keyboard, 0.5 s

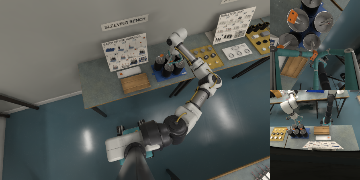R 309 935 598, 5 99 -15, 31 -16 -94, 7, tips 0 -13 164, 4 7 165, -5 7 164. Base. Camera 1158, 0 93 36, 100 0 0

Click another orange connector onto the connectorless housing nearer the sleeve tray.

> d2 f3 w2 x7 index 1 0 -1
